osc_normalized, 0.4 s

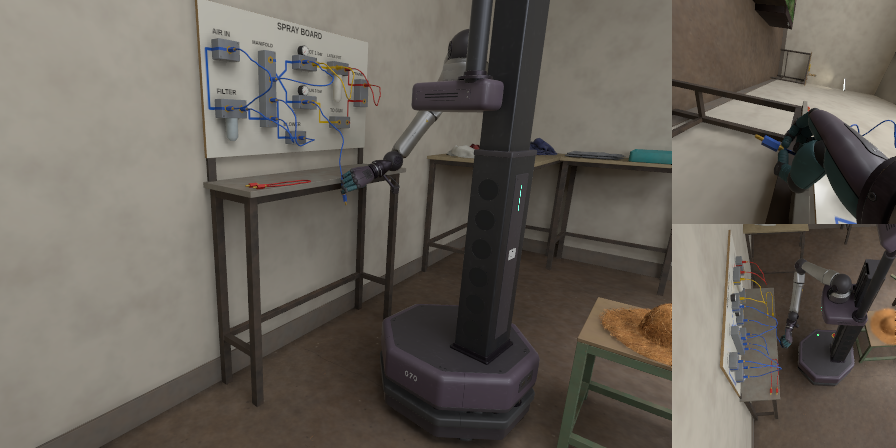R 413 192 730, 71 47 -52, -51 86 7, 0, tips 18 36 106, 19 53 108, 6 43 69, -10 41 62, -21 40 56. Base. Camera -649 1198 996, 71 -66 -25, -68 -74 2

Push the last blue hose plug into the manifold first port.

[-0.099, -0.050, 0.151, -0.078, -0.065, 0.137, 1.00, 0.000, 0.000, 0.000, 0.000, 0.000, 0.000, 0.000, 0.000, 0.000, 0.000, 0.000, 0.000, 0.000, 0.000, 0.000, 0.000, 0.000, 0.000]
